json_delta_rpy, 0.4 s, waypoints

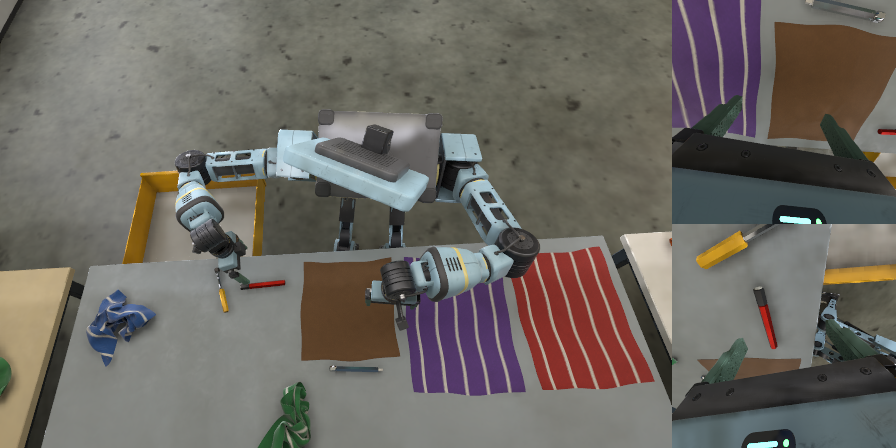R 389 -397 905, 1 21 -98, -96 -28 -7, 110. L 495 63 975, 0 0 -100, 0 -100 0, 110. Base. Camera 767 -11 2000, -44 -9 -89, -10 99 -5

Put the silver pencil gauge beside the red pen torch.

{"right": {"position": {"x": 24.7, "y": 32.2, "z": 0.7}, "rotation": {"roll": -8.6, "pitch": 1.8, "yaw": -5.9}}, "left": {"position": {"x": -0.1, "y": 0.1, "z": 0.0}}}
